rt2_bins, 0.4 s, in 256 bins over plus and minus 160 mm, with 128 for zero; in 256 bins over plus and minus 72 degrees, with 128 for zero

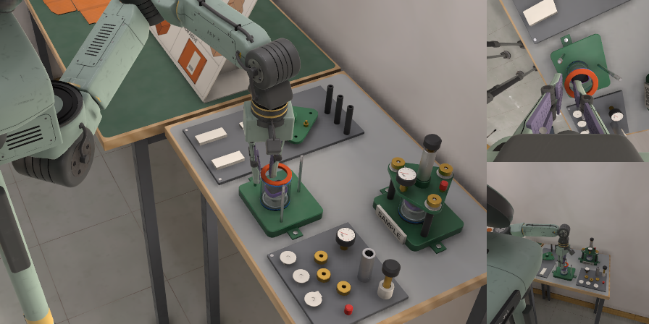R 569 -153 102, -1 3 -100, 91 -42 -2, 19. Base. Camera 64 -927 1005, 37 62 -69, 86 -50 1

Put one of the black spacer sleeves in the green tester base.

0 160 140 156 125 127 129 202 128 128 128
